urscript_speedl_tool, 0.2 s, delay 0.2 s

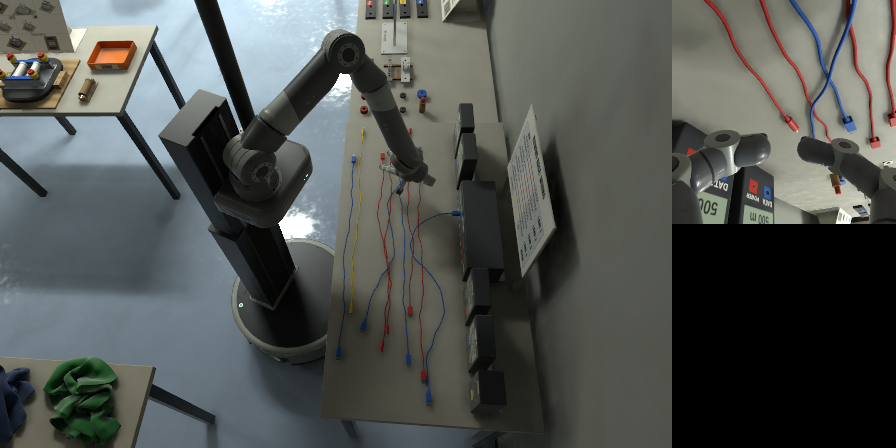R 177 1416 1039, 19 89 40, -83 -8 56, 21, tips 0 -23 158, 30 125 157, 0 21 160, -30 125 157. Base. Camera 1507, -7 86 51, 100 8 0

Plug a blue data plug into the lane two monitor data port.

speedl(in_tool([-0.050, 0.089, 0.045, -0.34, 0.07, -0.59]), a=5)
rq_move(219)
set_thumb([0.000, 0.000, 0.000])
set_index([0.000, 0.000, 0.000])
set_middle([0.000, 0.000, 0.000])
set_ring([0.000, 0.000, 0.000])
set_base([0.000, 0.000, 0.00])
